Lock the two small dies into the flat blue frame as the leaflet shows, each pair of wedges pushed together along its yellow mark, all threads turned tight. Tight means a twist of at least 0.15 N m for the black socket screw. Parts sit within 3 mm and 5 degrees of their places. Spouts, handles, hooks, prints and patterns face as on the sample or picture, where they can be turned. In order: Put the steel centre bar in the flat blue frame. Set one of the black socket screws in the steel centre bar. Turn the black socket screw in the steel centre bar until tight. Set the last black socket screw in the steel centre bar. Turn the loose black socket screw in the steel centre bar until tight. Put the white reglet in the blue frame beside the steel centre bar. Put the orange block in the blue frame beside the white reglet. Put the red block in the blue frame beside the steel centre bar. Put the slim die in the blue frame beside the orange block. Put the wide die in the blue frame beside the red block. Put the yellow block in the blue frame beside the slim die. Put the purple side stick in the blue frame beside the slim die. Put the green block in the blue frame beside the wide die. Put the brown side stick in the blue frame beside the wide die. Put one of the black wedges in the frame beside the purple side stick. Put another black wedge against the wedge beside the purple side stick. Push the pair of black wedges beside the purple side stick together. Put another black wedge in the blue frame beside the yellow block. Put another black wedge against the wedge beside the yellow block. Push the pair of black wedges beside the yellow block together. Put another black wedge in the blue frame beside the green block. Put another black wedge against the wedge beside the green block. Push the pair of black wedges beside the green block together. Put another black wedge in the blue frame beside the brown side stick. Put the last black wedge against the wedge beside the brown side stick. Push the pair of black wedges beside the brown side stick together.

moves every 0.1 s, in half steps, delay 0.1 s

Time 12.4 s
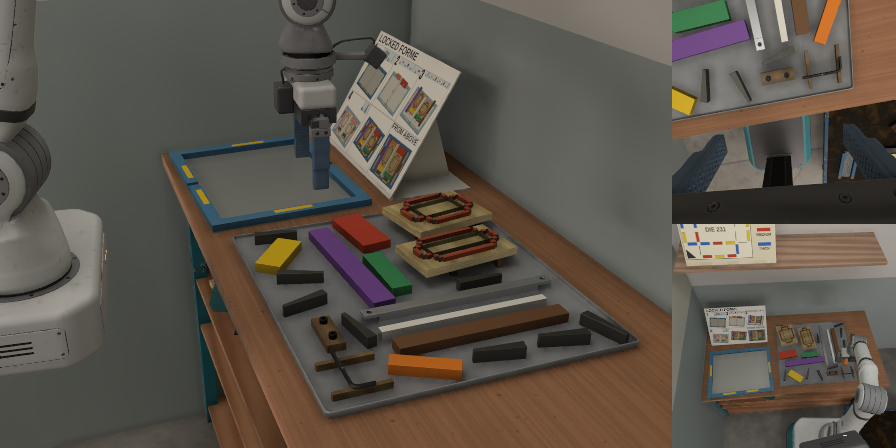C526 R493604502501600500524500403110e410503499

hold
R500504500
R500516500e500516500
R500532500e500534500
R500546500e500546500
R500554500e504546499
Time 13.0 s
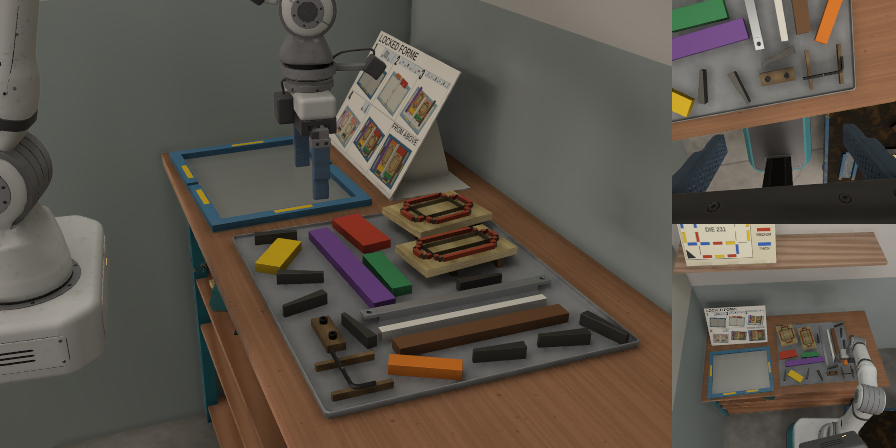C526 R493610502501600500524500403110e410509499

R500552500e504544499
R500546500e500544500
R500542500e500544500
R500544500e500544500
R500544500e500544500
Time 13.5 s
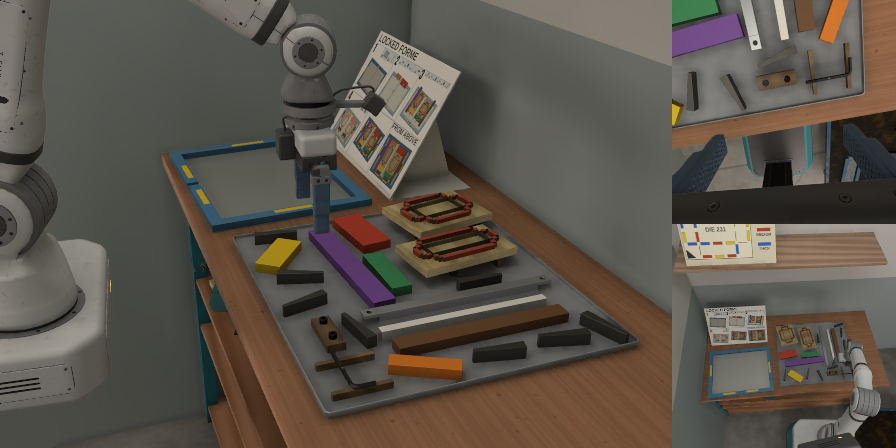C526 R493621502501600500524500403110e411518499

R500542500e497544500
R500536500e494544499
R500524500e493536500
hold
hold
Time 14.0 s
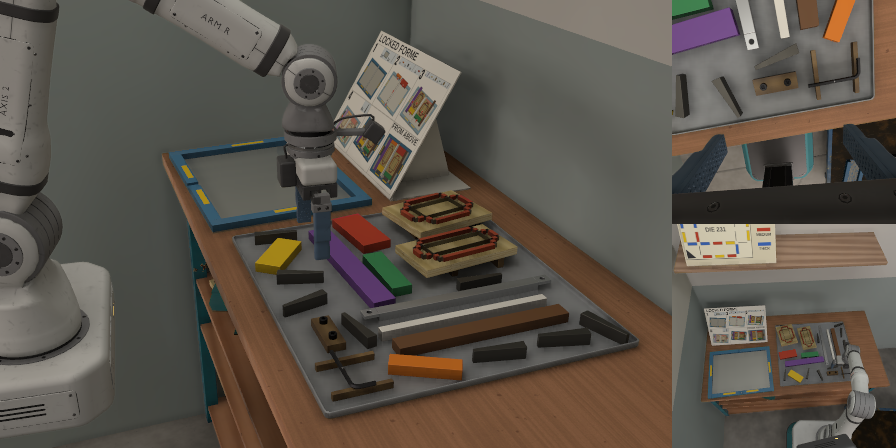C526 R493630502501600500524500403110e410528499

hold
hold
hold
hold
B496500498
B487500494
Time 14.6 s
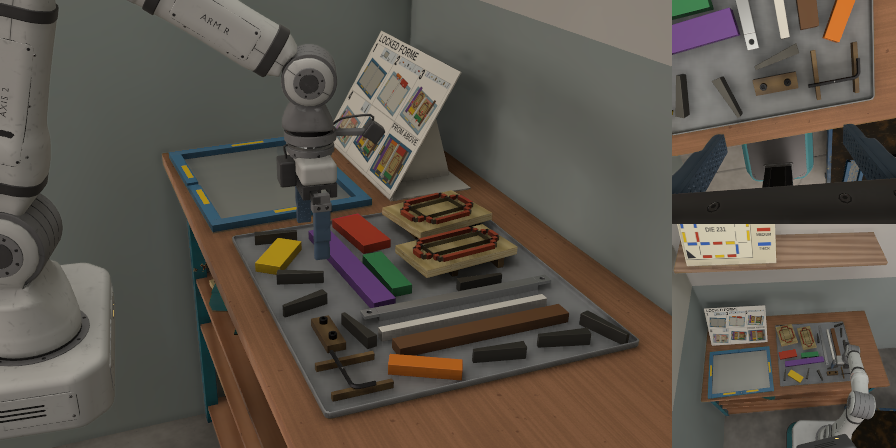C526 R493630502501600500524500403110e410529499

B476500487
B465501479
R496498498 B456501472
B449501467
B445501463
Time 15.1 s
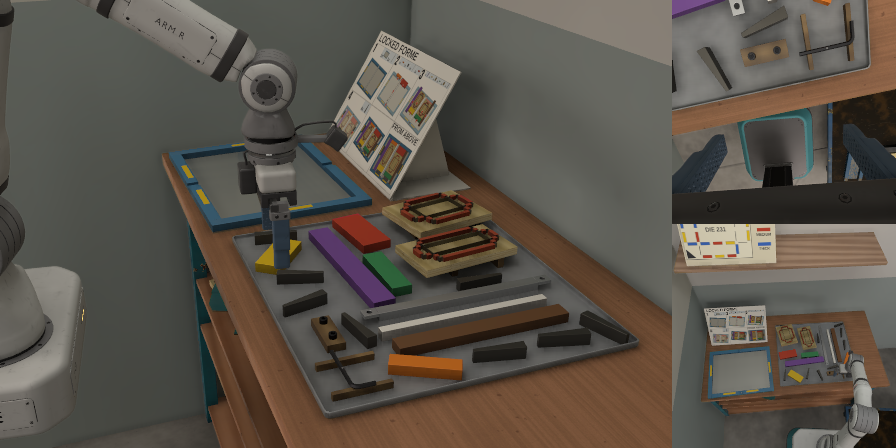C526 R475630494501600500520500402110e392529494

B443502459
B444502458
B447502459
B454502463
B462502467
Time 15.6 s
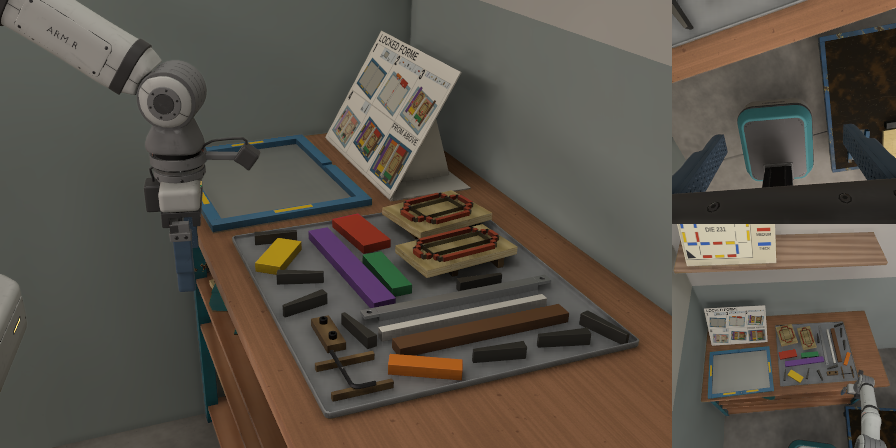C526 R450630480501600500512500401110e370529488

B473502473
B484503481
B495503491
B504503504
B510504518
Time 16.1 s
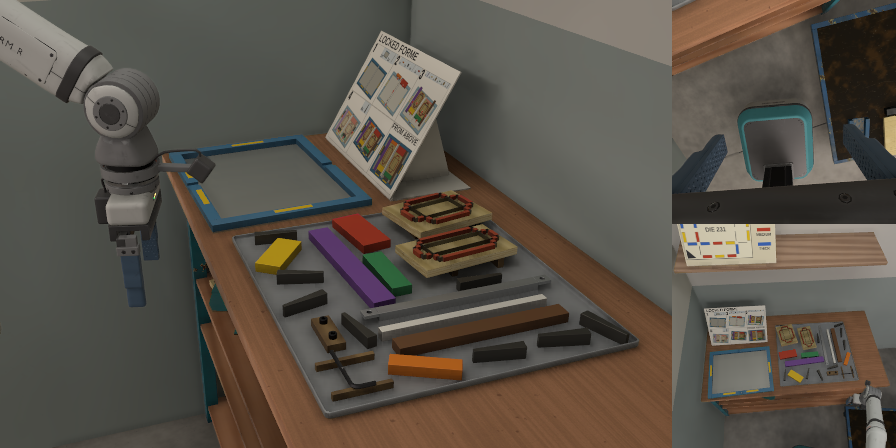C526 R440630472501600500507500400110e358529484

B516504535
R500500503 B522505551
R501500504 B527505563
B532506571
R501500502 B536506577
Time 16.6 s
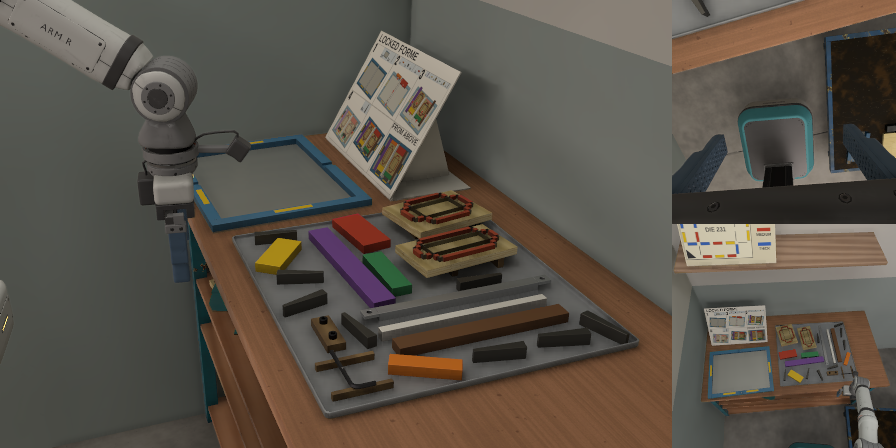C526 R452630493501600500522500402110e370529491

B539507585
B540507590
B540507594
B541511591
B540511588
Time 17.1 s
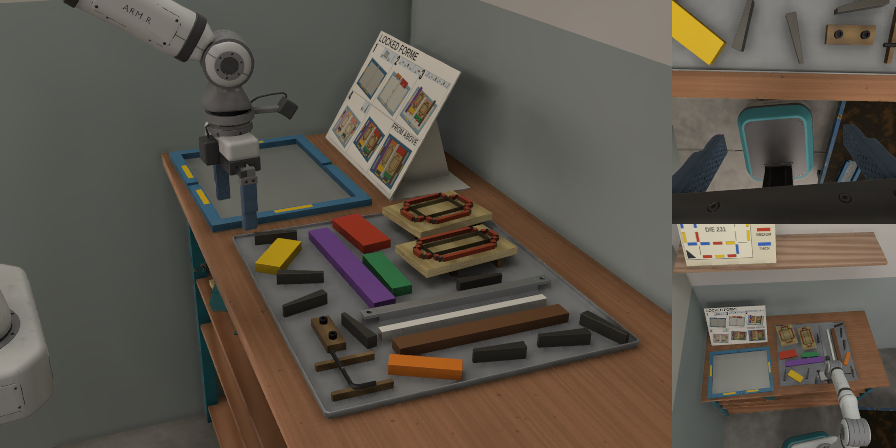C526 R465630529501600501546500411110e383529504

R500502500 B535510585
B535514572
B531515565
R500500497 B525514558
B523518538
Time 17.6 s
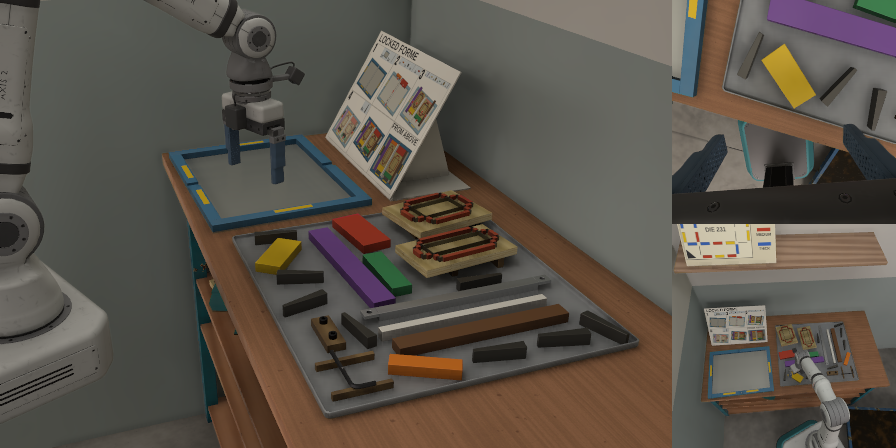C526 R466630569501600500570500428110e396529522

B519520528
B514519520
R501498494 B509521505
B508521492
B512521479
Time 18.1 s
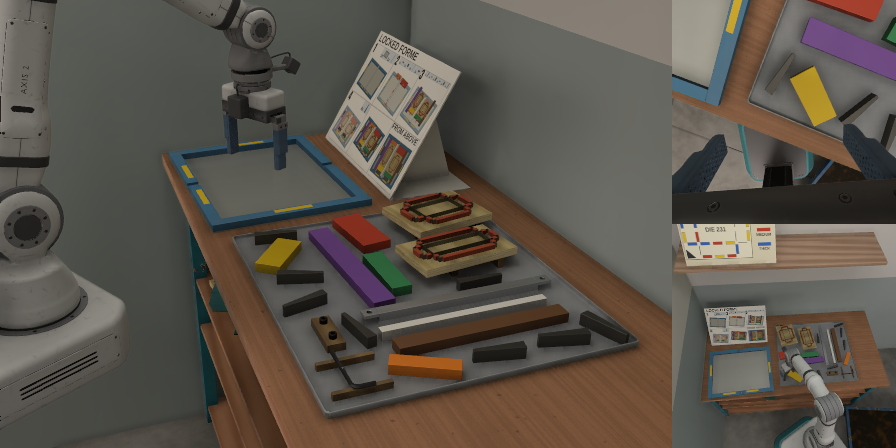C526 R466630580501600500575500434110e400529530

R503500500 B520520459
B527519435
R504500499 B532518409
R502500496 B535516389
R502500496500502500500 B538513376
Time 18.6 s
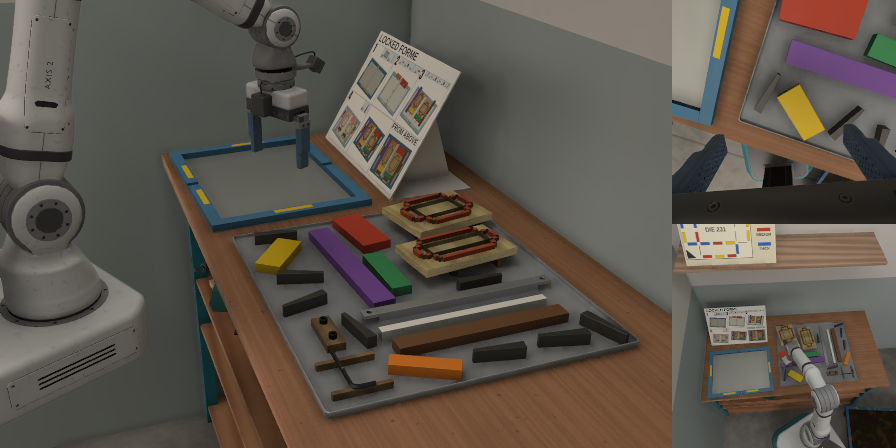C526 R478630581501600500570500429110e407529535

B539511371
B537511372
B533509379
B528506393
B521506410
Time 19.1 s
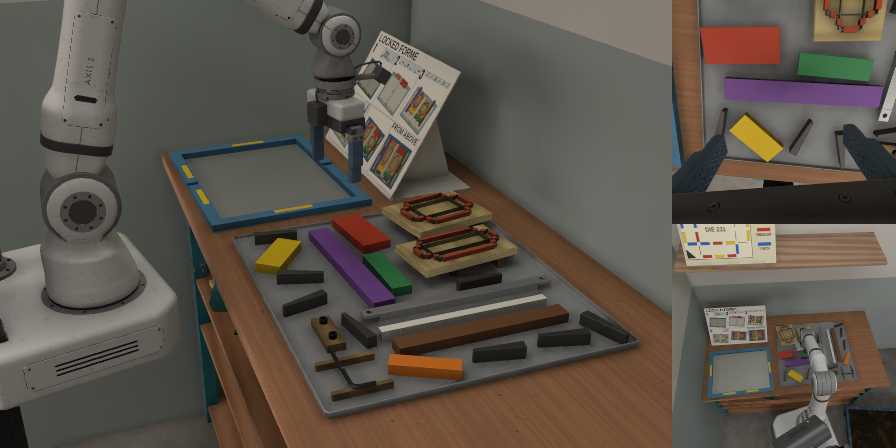C526 R505630563501600500548500412110e426529539

B512504434
hold
R498500501500498500500
hold
R500500503
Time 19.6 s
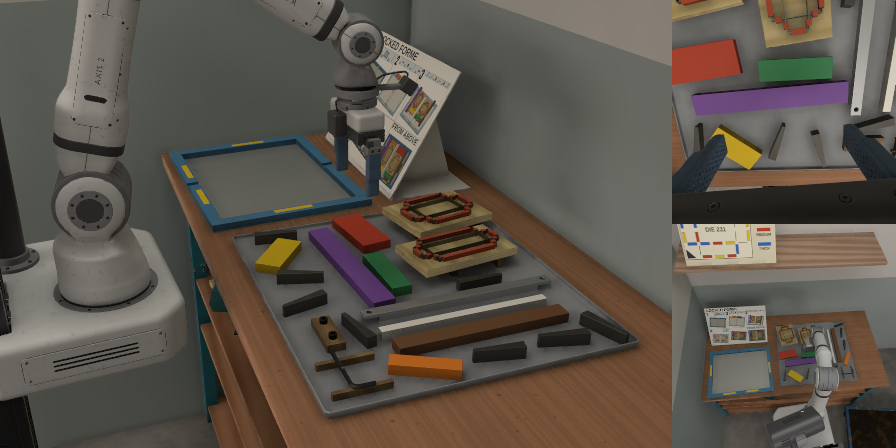C526 R510630554501600500539500408110e429529537

R498500501
hold
hold
hold
R517506490500500500460 B500500500
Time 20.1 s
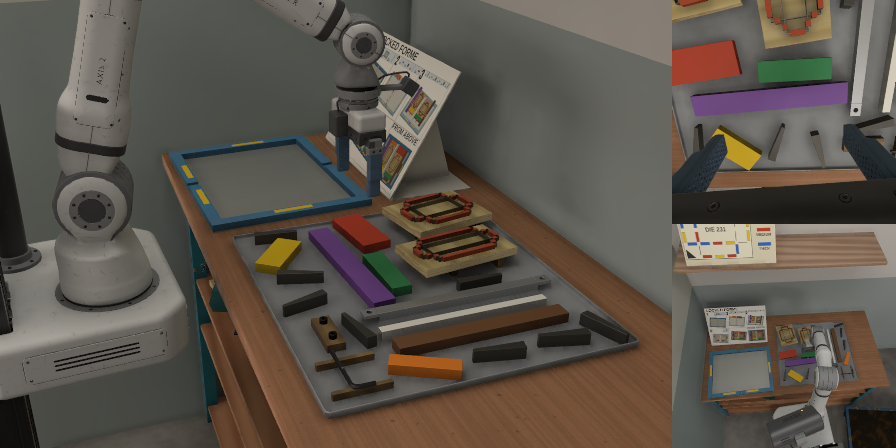C526 R510630554501600500539500408110e429529538

R537512479500502500460
R559520466500504500460
R574524460500504500460
R583526454500504500460
R587528450500504500460
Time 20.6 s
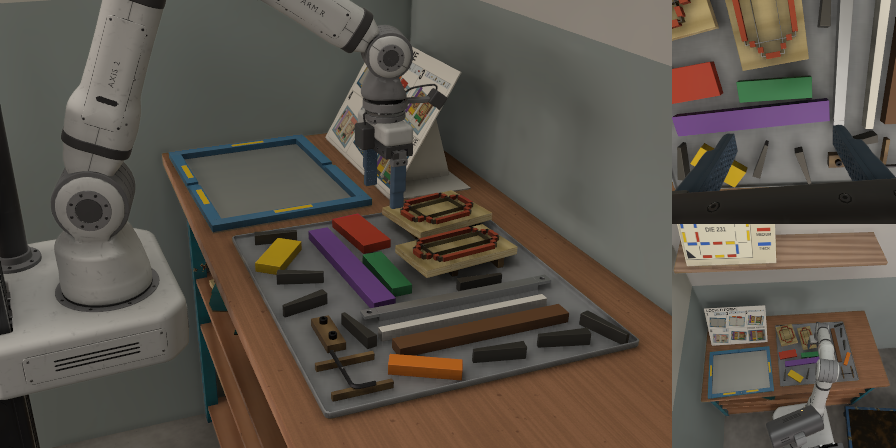C526 R525635546500600500537500407081e443533537

R589530449500504500460
R586530449500504500460
R584528453500504500467
R576524456
R560520467499502498500
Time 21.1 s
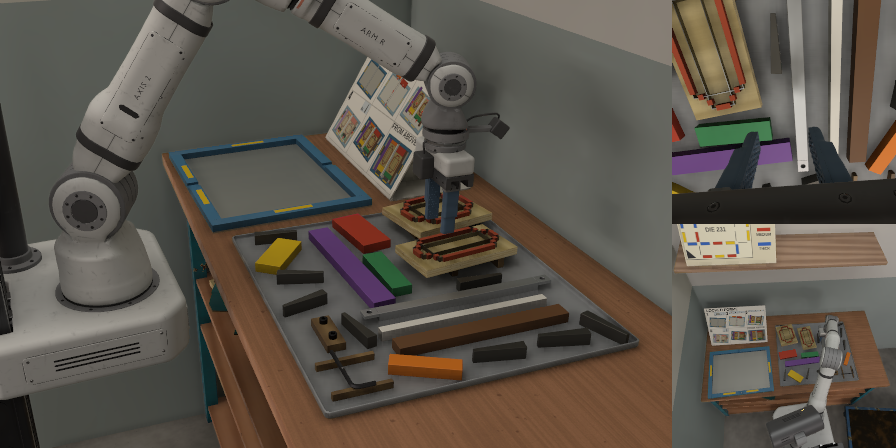C526 R546642533499600501534501406036e463543533

R541514476499502498500
R521506488
R508500494
hold
hold
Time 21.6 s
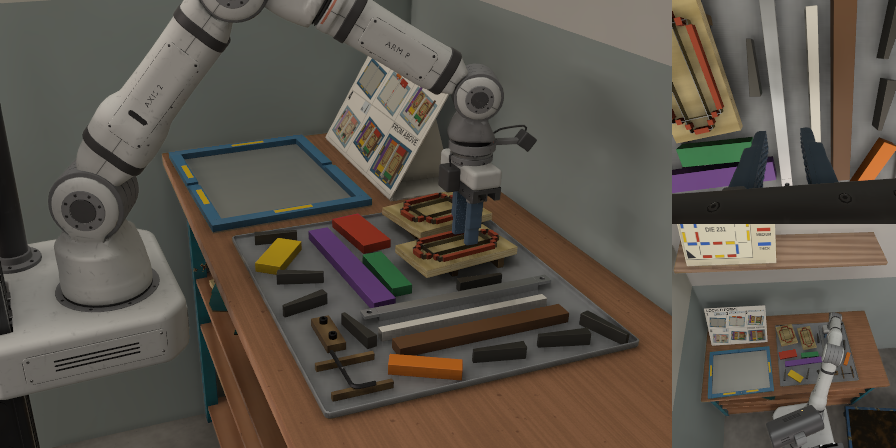C526 R552644530500600500533500406030e467546532

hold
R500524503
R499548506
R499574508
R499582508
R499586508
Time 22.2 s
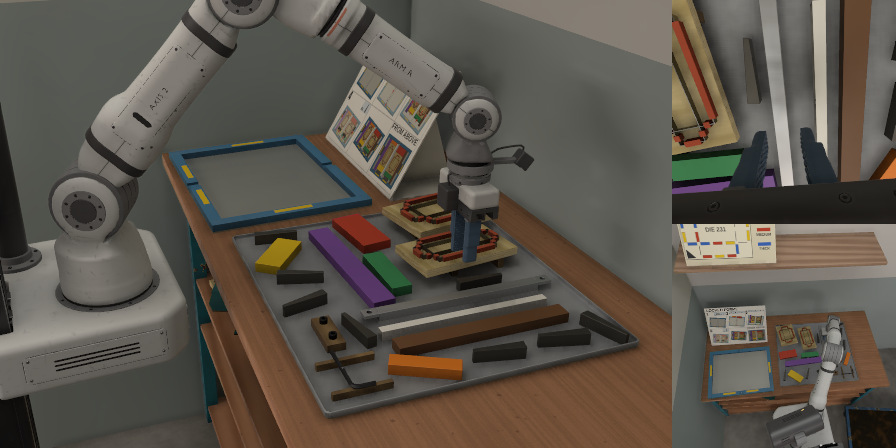C526 R552656531500600500533500406030e472550532

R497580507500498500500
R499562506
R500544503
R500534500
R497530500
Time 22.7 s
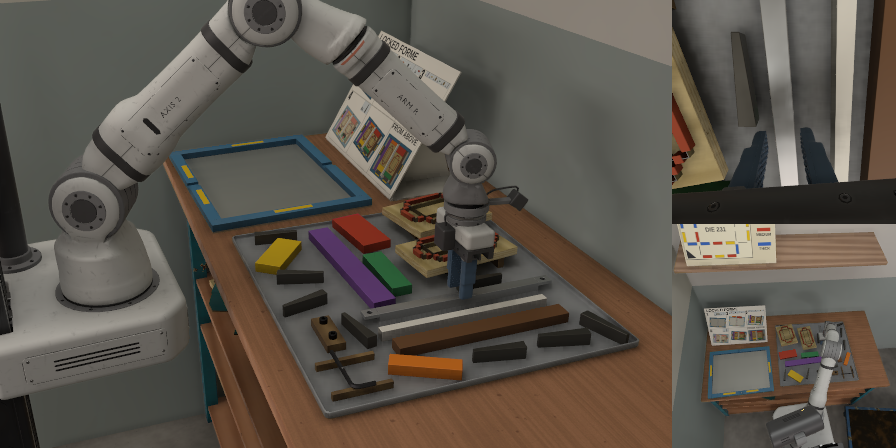C526 R552671532500600500534500406031e478556533

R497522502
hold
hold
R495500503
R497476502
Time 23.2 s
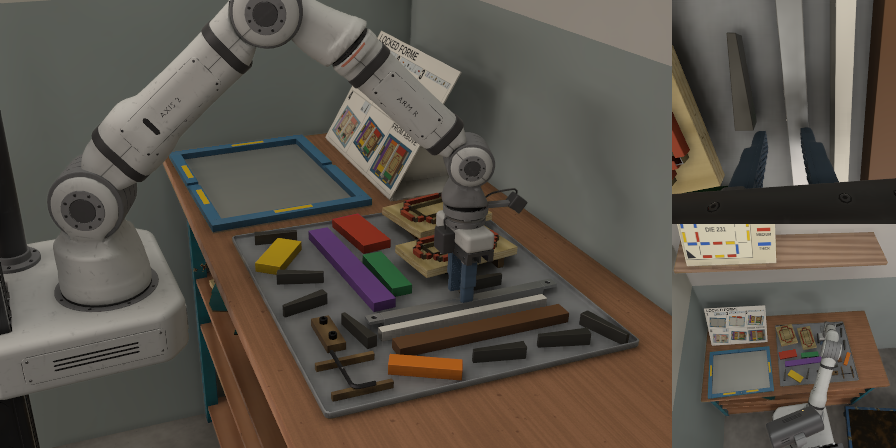C526 R552671532501600499534499406031e478556533

R498438501
R499406496
R502396489
R507404483
R509424481
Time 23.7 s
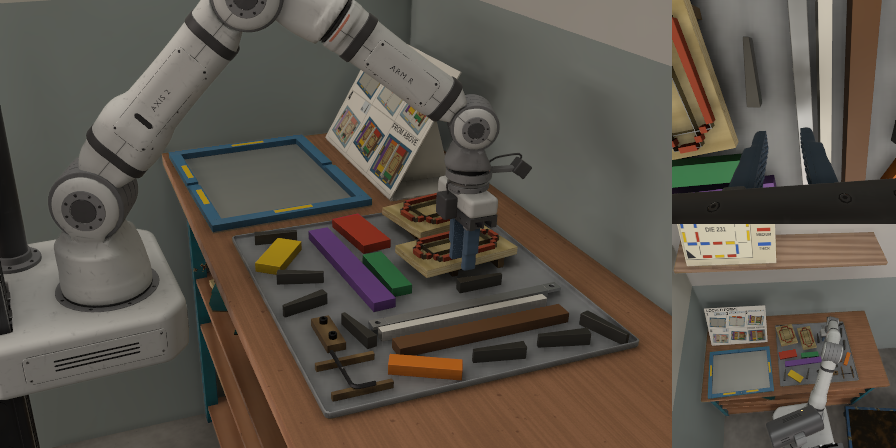C526 R552653531500600500534500406030e472550532

R505446487500498500500
R503472493
hold
hold
hold
R500520497500500500495
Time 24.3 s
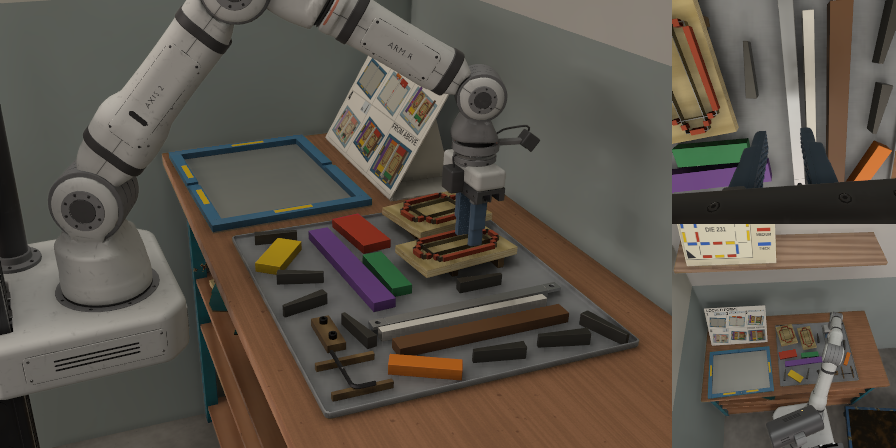C526 R553644529500600500535500406030e468547531

R501542494
R503566493
R503574493
R503576493
R503568493
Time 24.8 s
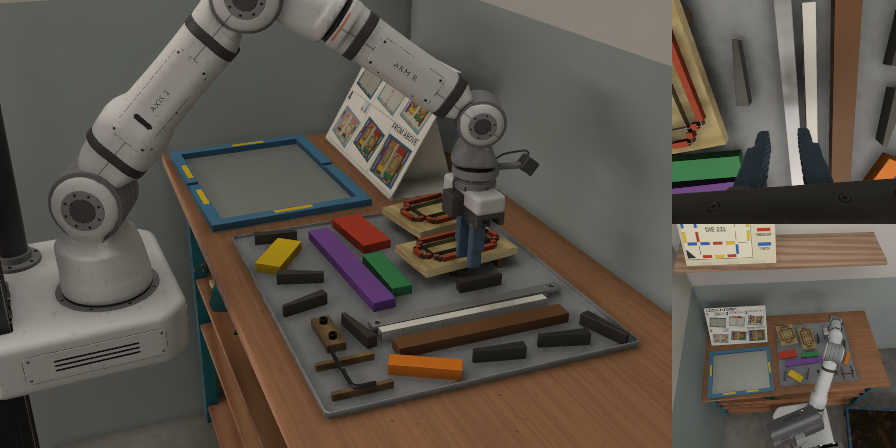C526 R553657527500600500534500406025e474552530

R502552496
R499538498
R500530500
R500526500
R500516500
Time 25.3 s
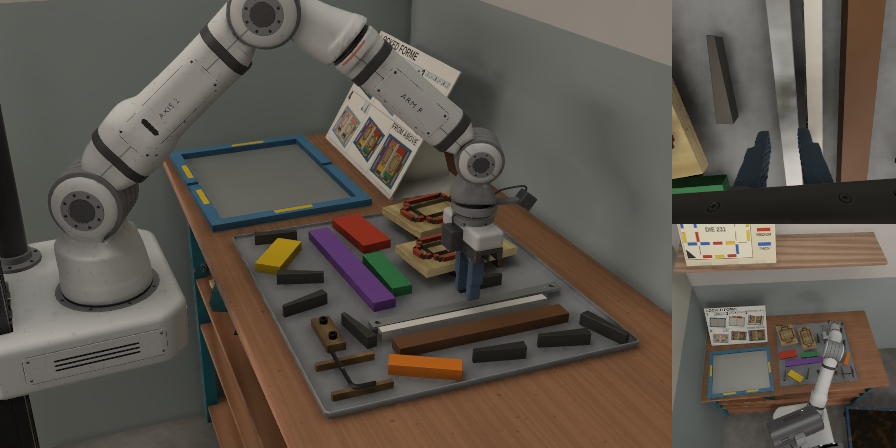C526 R554669527500600500534500406025e479556530

hold
hold
R500500500
hold
R500502500
R500504500
